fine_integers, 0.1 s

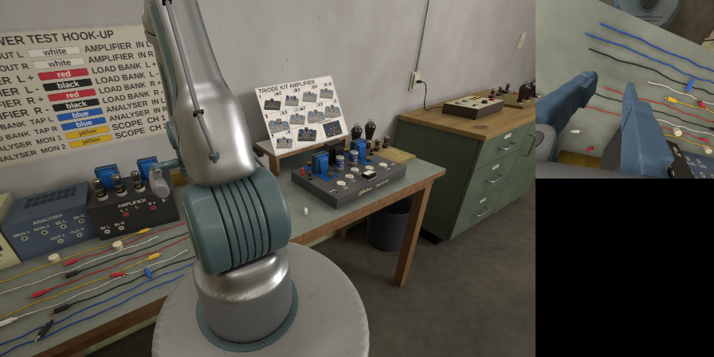R 407 -157 120, 0 -1 -100, 27 96 -1, 43. Base. Camera -216 179 589, 62 -62 -49, -73 -68 -7
40721,-15727,11986,-4237,-31111,200,4258,0,0,0

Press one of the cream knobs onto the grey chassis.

44679,-12106,11319,-4242,-31152,79,4257,-1,0,0
